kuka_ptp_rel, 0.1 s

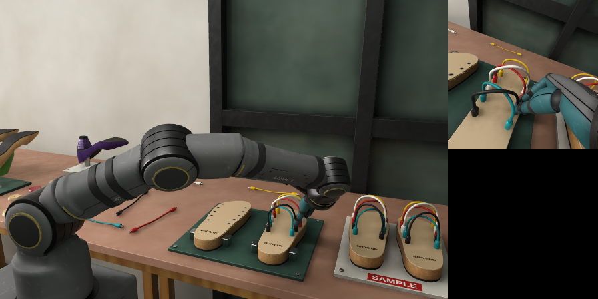R joints 81 57 39 61 14 63 -48, 432 -375 65, 6 46 -89, 99 -13 0, 0, tips 11 36 106, 15 44 106, 5 37 59. Torso joints 429. Base. Camera -371 -529 454, 89 38 -26, 39 -92 -1

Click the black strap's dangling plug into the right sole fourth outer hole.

PTP_REL {A1 -0.07, A2 0.10, A3 -0.04, A4 -0.34, A5 -0.03, A6 0.22, A7 0.04}
SET_thumb({thumb_x -0.2, thumb_y -6.2, thumb_z 0.1})
SET_index({index_x -1.1, index_y 4.9, index_z -0.1})
